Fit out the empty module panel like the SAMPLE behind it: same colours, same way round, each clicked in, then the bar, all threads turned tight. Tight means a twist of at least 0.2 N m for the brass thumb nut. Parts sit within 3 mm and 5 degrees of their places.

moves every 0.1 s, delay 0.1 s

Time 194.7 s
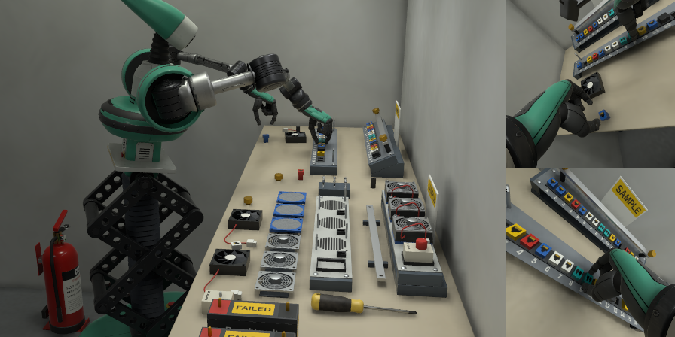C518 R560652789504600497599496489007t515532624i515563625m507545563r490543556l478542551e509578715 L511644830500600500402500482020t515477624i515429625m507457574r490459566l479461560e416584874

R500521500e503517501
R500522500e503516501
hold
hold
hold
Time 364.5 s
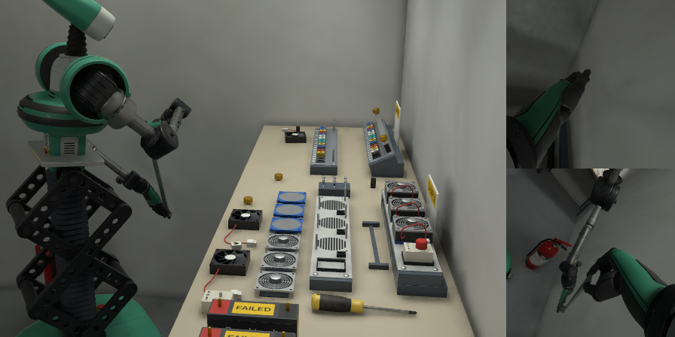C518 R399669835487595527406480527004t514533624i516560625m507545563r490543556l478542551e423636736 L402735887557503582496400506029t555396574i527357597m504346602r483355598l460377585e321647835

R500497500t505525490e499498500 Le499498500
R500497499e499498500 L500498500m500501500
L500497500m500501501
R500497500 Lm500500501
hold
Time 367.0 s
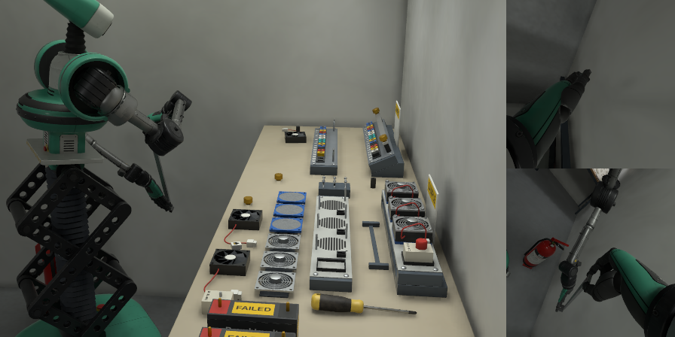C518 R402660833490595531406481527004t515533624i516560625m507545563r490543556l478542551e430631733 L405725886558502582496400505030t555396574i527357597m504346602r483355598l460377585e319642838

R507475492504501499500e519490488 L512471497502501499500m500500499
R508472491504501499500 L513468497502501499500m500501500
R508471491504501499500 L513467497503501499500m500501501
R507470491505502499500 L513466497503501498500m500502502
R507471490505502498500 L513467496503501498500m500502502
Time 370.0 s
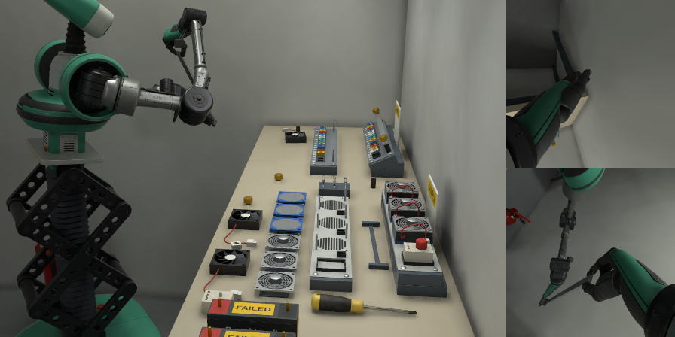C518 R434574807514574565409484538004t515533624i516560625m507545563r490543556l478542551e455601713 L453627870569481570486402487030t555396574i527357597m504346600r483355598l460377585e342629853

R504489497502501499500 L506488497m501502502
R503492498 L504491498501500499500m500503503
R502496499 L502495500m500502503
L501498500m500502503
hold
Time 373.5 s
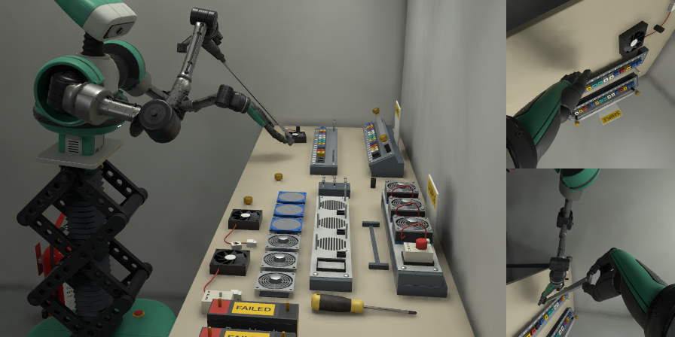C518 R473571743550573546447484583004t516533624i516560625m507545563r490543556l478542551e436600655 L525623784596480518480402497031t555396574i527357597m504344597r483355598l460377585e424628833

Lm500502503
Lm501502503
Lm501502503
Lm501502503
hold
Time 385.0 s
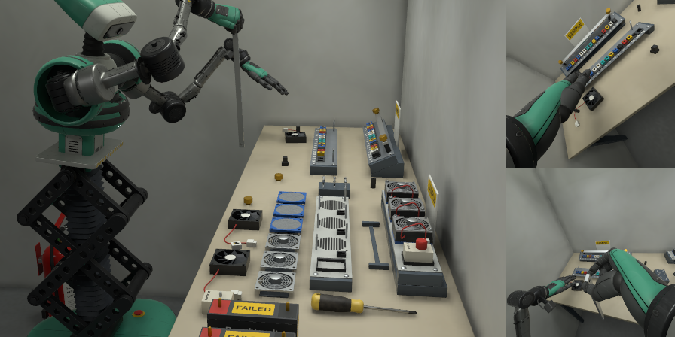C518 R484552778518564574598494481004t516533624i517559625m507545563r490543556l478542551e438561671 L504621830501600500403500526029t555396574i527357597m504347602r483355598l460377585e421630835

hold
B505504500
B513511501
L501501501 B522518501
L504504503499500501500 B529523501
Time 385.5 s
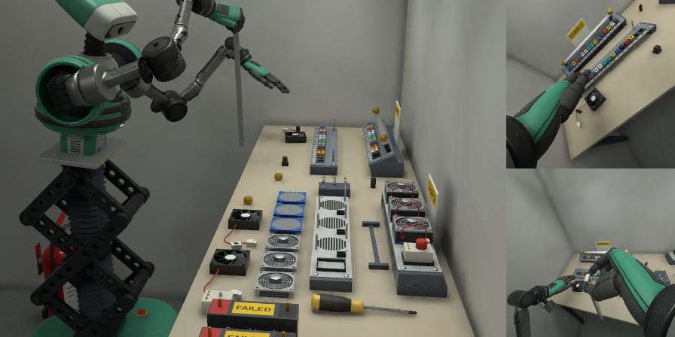C518 R486551780518564575598494481005t517533624i517559625m507545563r490543556l478542551e441561673 L506620832501600501403501526029t555396574i527357597m504347602r483355598l460377585e423629837

B533527501
B533527502
B530525501
B524520501
B516514501
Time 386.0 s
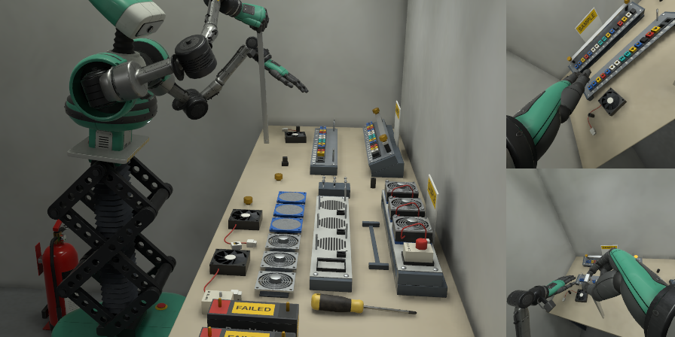C518 R507553794517564574598495482005t516533624i517559625m507545563r490543556l478542551e461561686 L526621846500600499403500525029t555396574i527357597m504347602r483355598l460377585e443629850

B507506501
hold
hold
hold
hold
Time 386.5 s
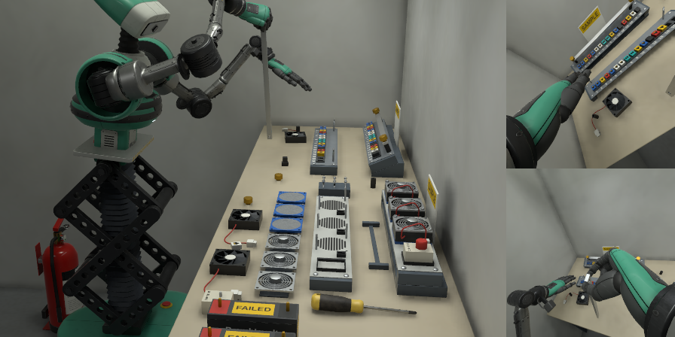C518 R508552794518564575598494482005t516533624i517559625m507545563r490543556l478542551e463561687 L527620847500600500403500525029t555396574i527357597m504347602r483355598l460377585e444629851

hold
hold
hold
hold
R499501502
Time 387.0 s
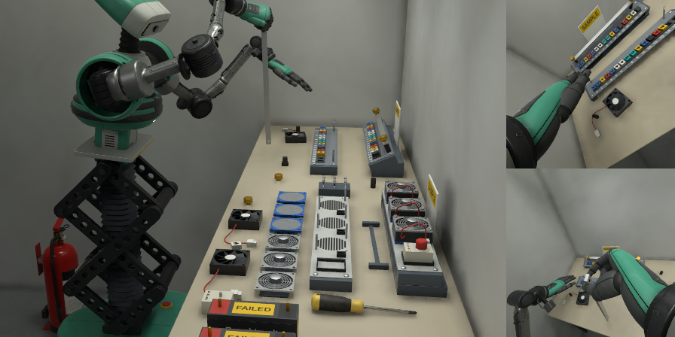C518 R508552795517564575598494482005t516533624i517559625m507545563r490543556l478542551e463561687 L528621847500600500403500525029t555396574i527357597m504347602r483355598l460377585e444629851

R501505505
R502510509
R502511512
R501510510
R501507507
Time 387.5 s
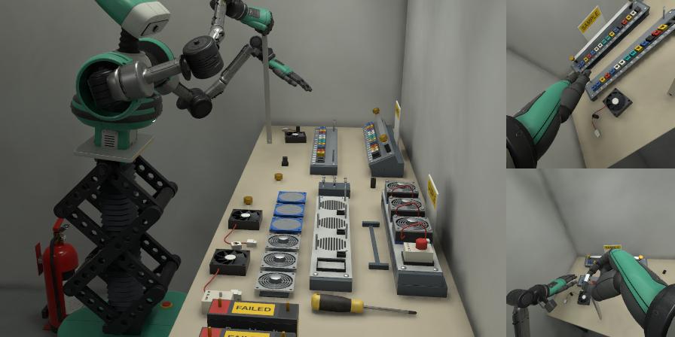C518 R509557799517564575598494482005t517533624i517559625m507545563r490543556l478542551e464563690 L528621847500600500403500525029t555396574i527357597m504347602r483355598l460377585e444629851

Rt503526489i504476489
hold
hold
hold
hold
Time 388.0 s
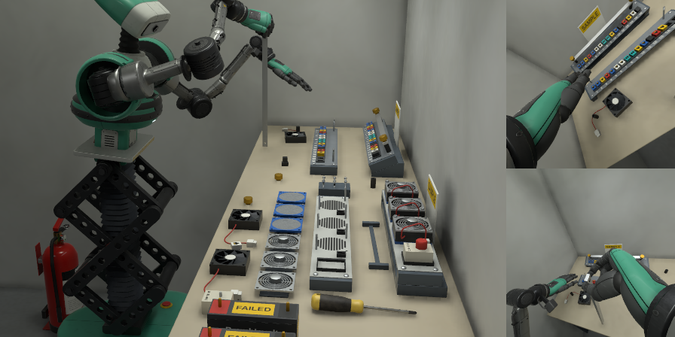C518 R510558800517564575598494482004t517533624i516559625m507545563r490543556l478542551e464563691 L528621847500600500403500525029t555396574i527357597m504347602r483355598l460377585e444629851

R499501500
R500503500
R500504500
R500504500
R499504499
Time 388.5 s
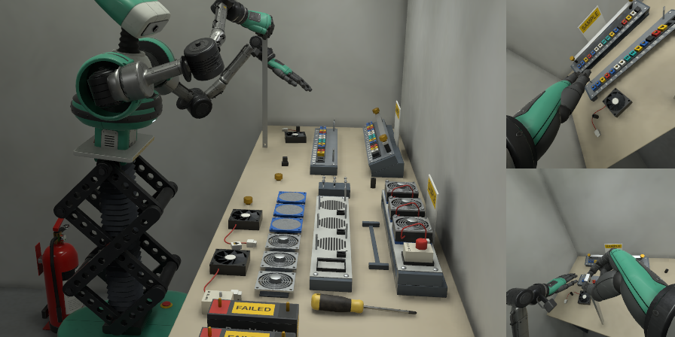C518 R510559800517564575598494482004t517533624i516559625m507545563r490543556l478542551e464564691 L528621847500600500403500525029t555396574i527357597m504347602r483355598l460377585e444629851

R499504499
R499504500
R500504500
R500504500t502526489
R500499500
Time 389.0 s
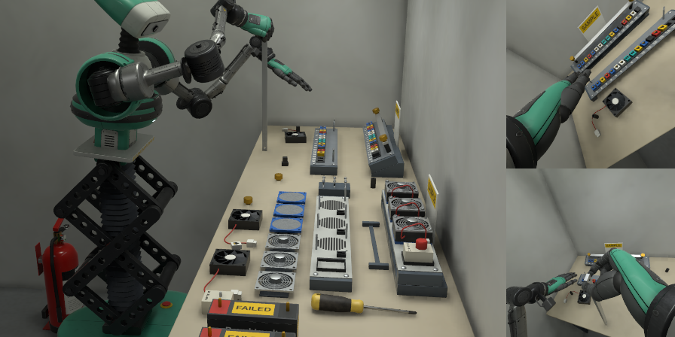C518 R509561800518564575598494482004t517533624i516559625m507545563r490543556l478542551e465565690 L528621847500600500403500525029t555396574i527357597m504347602r483355598l460377585e444629851

hold
hold
hold
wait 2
R500500497
R500499495
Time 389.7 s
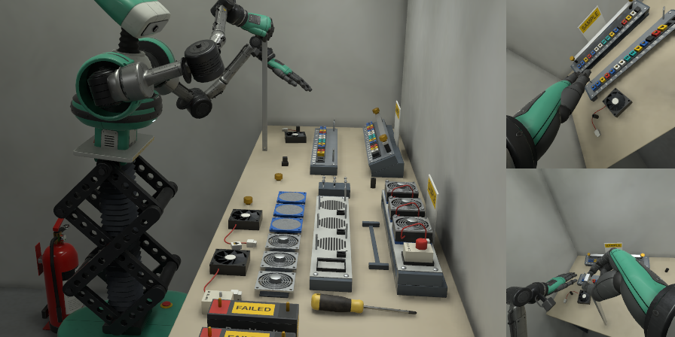C518 R509561800517564575598494482004t517533624i516560625m507545563r490543556l478542551e465565690 L528621847500600500403500525029t555396574i527357597m504347602r483355598l460377585e444629851

R499499490499500500500
R498499486498500500500
R497499479498500500500t501526489
R498500473497500500500
R497501466496500501500
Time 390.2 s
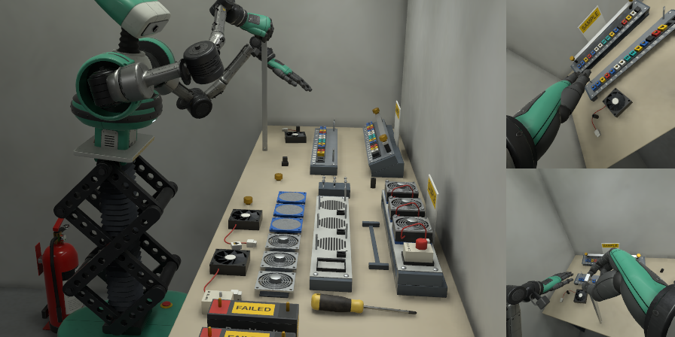C518 R509561793517566573598494482004t516533624i516560625m507545563r490543556l478542551e464566683 L528621847500600500403500525029t555396574i527357597m504347602r483355598l460377585e444629851

R496501462495500501500e493501469
R496502457494500501500e490499466
R496504455493500500500
R496507453492500501500
R496511453492500501500
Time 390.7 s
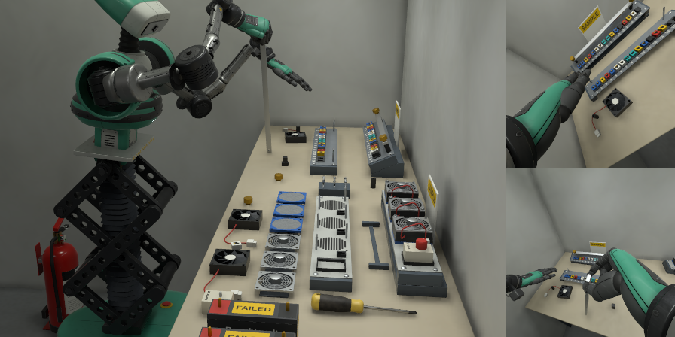C518 R507563771517573566598493482004t515533624i516560625m507545563r490543556l478542551e459568666 L528621847500600500403500525029t555396574i527357597m504347602r483355598l460377585e444629851

R496513453492500501500
R496515453492500501500
R496518454491500501500e479508467
R496521454491500501500
R496525456491500501500
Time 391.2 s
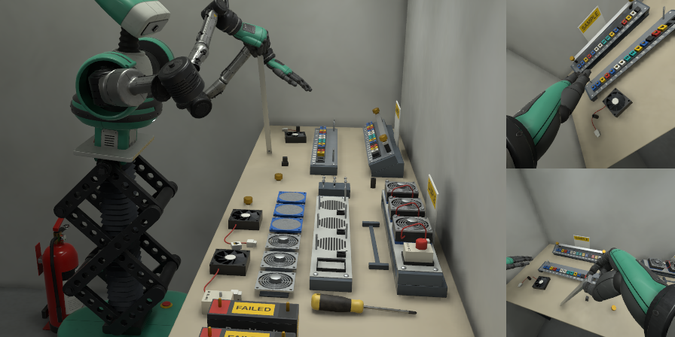C518 R504571746516582555598492483004t515533624i516560625m507545563r490543556l478542551e448573648 L528621847500600500403500525029t555396574i527357597m504347602r483355598l460377585e444629851

R497527457491500501500
R497530459491500501500
R497531460491500501500
R497533462491500501500
R497535464491501501500
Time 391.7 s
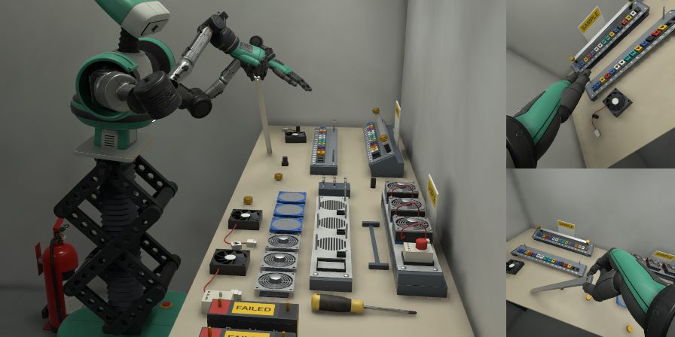C518 R502587723514590541598492485004t515533624i516560625m507545563r490543556l478542551e434581635 L528621847500600500403500525029t555396574i527357597m504347602r483355598l460377585e444629851

R497538467491501502500e473509483
R498540469491500502500e473507485
R499542471491500501500
R498543473491500501500
R498545476491500501500
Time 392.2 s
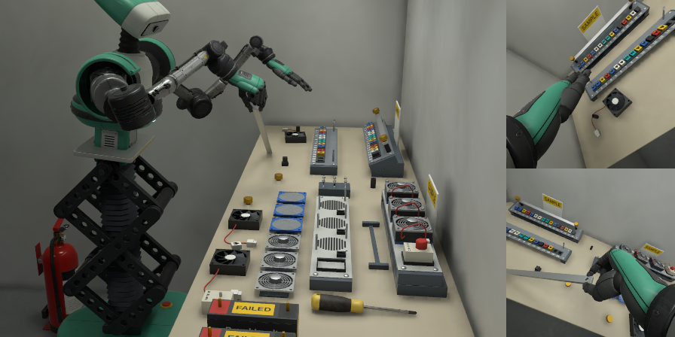C518 R501608706512596527599492485004t515533624i516560625m507545563r490543556l478542551e420586628 L528621847500600500403500525029t555396574i527357597m504347602r483355598l460377585e444629851

R499545478491500501500
R499547481491500501500
R499549484491501501500
R499549487492501501500
R500547489492500500500
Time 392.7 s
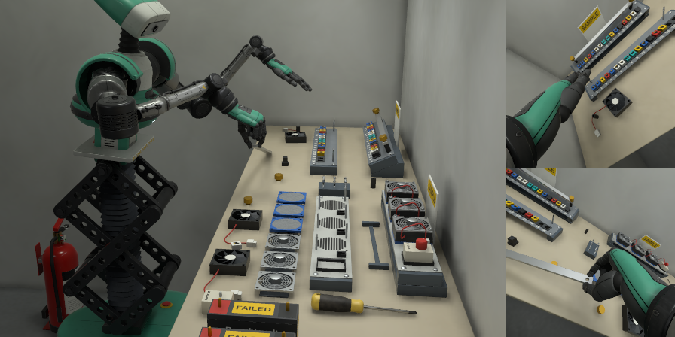C518 R499634695510599511599492486004t515533624i516560625m507545563r490543556l478542551e415592626 L528621847500600500403500525029t555396574i527357597m504347602r483355598l460377585e444629851

R500543492493500500500e503507502
R500538495495500501500t504526489e504507502
R500530497
R500525498499500500500
R500518499
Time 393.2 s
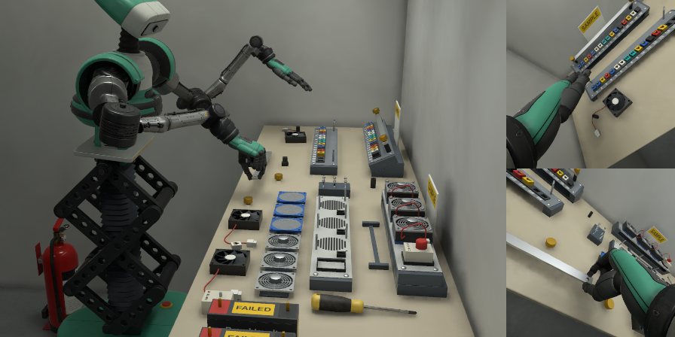C518 R499653691508600503599492487004t515533624i516560625m507545563r490543556l478542551e416595627 L528621847500600500403500525029t555396574i527357597m504347602r483355598l460377585e444629851

R500514499
R500510499
R500508500
R500505500
R500503500
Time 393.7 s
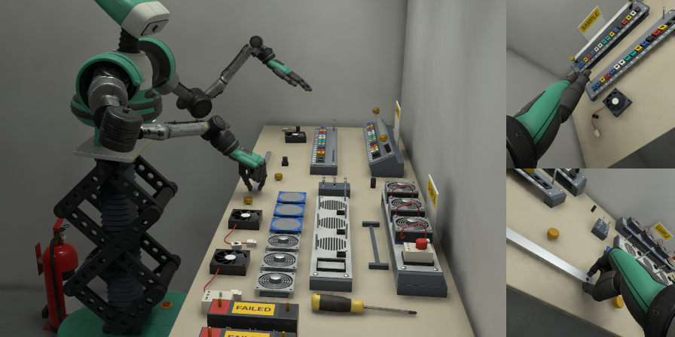C518 R499661691509600502599492487004t516533624i516560625m507545563r490543556l478542551e416598628 L528621847500600500403500525029t555396574i527357597m504347602r483355598l460377585e444629851

R500501500
hold
R500501500
hold
R500502500t502520493i503481493
R500503500t501507498i501493498
R500505500t500499500i500501500
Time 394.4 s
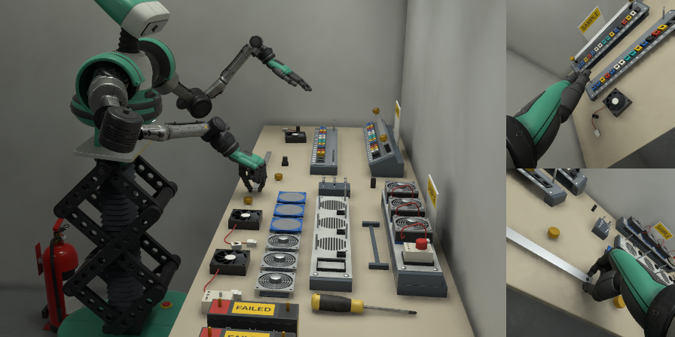C518 R499661691509600503599491487004t515533624i516560625m507545563r490543556l478542551e416598628 L527621847500600500403500525029t555396574i527357597m504347602r483355598l460377585e444629851

Rt500498500
Rt500497500i500501499
Ri500501499
Rt501492501i500504500m500500502r500499501l500499501
R500503499t501486501i500510500m500501504r500500503l501497503
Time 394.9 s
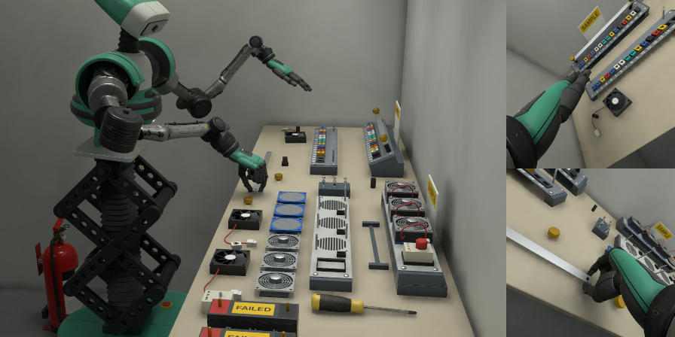C518 R500661691509600503599491487007t515532623i515564625m507545563r490543556l478541551e416598628 L527621847500600500403500525029t555396574i527357597m504347602r483355598l460377585e444629851

R499500499t501484501m500498507r500499504l500499504
R499494500t500483501i500505500m499498508r500497505l501499503
R499487500t499487501m499499507r500498506l501500506
R500478500499500502500t499498501
R500472501499500504500t500505500r500501503
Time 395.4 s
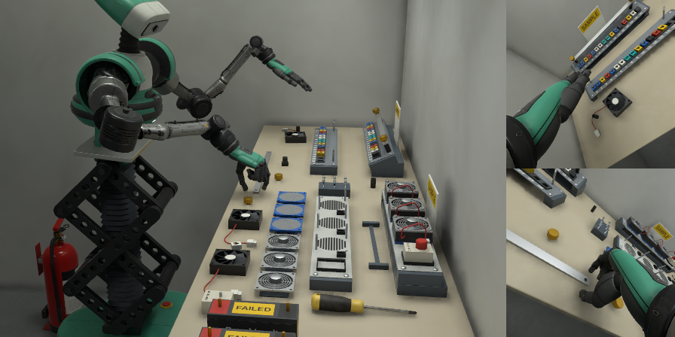C518 R499658690508600502599492487029t515514624i515573625m506543573r490540563l479539557e416597628 L528621847500600500403500525029t555396574i527357597m504347602r483355598l460377585e444629851

R501470501499500505500t500507500m500500501r500500502
R501472500498500505500
R500477500498500504500
R500483500
R500491500500500501500
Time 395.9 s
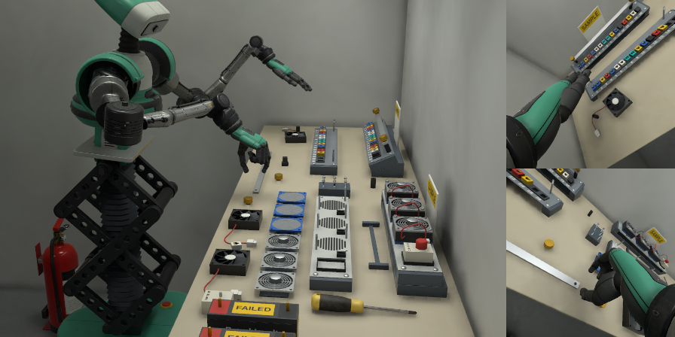C518 R499644691501600500599499487022t515521624i515573625m506543574r490540566l479539559e419594628 L528621847500600500403500525029t555396574i527357597m504347602r483355598l460377585e444629851

hold
hold
hold
Lt503502501i499502502m500501502
Lt519519512i496509511m499519515r500509508l500502502
Lt521548530i492523520m499572521r502547523l503522516
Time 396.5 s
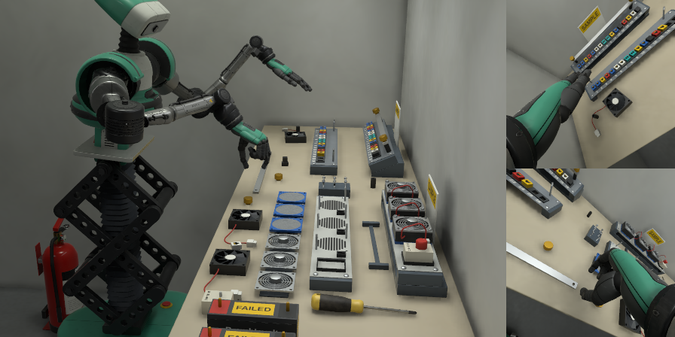C518 R500643691500600500599500487022t515521624i515573625m506543574r490540566l479539559e419593628 L528621847500600500403500525029t557397575i526358598m504347603r483356598l460377585e444629851

Lt500576545i491529522m501602488r505590505l511563514
Lt457590540i493529517m503583459r507589465l517578484
Lt442572521m502538456r506555449l514557460
Lt458544504m501508479l511522464
Lm500502493
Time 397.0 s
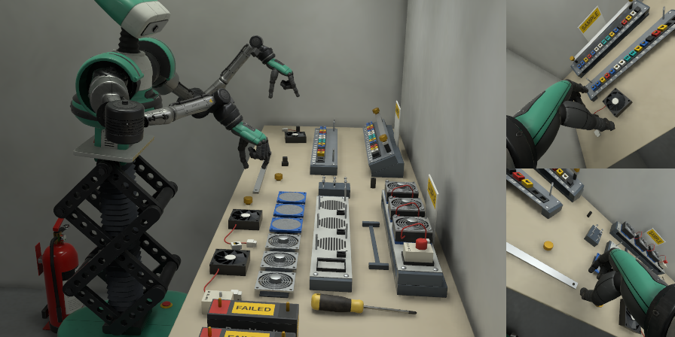C518 R500643691500600500599500487022t515521624i515573625m506543574r490540566l479539559e419593628 L528621847500600500403500525066t524506625i516394624m506456579r490460572l478461566e444629851

Lt491506498m500500495r500500494l502500494
L500499499t494502499m500500496l501499496
L502496496500501499500
L505491489501503498500e504495502
L509484481502506496500e507490504
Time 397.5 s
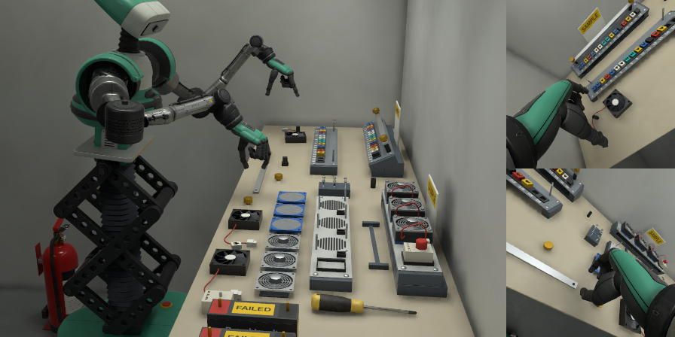C518 R499643691500600500599500487022t515521624i515573625m506543574r490540566l479539559e419593628 L529619845502600500404501527071t515512623i516395624m506456574r490460566l479461560e445629851

L511478473502508495500e509487504
L512474466502510494500e512483504
L512472459503512493500e512480506
L510471455503513493500e512477507
L506472452503513494500e511474508
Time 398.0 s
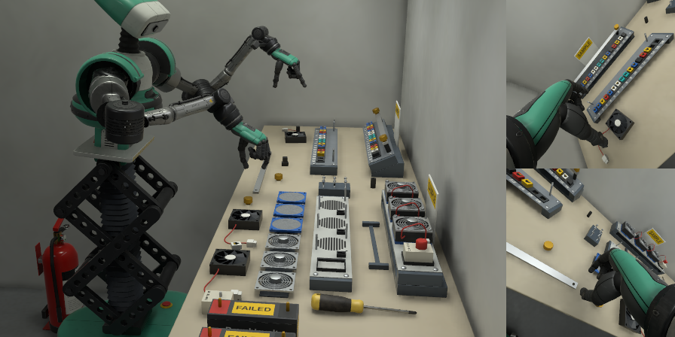C518 R500643691500600500599500487022t515521624i515573625m506543574r490540566l479539559e419593628 L534608829511599504410509543071t515512623i516395624m506456574r490460566l479461560e450621853

L502475451503514495500e510471508
L499480452503513496500e508470509
Re501496500 L495486456503512497500e505469510
L492492461502511499500e501469511
L490497467501510502500e498468512
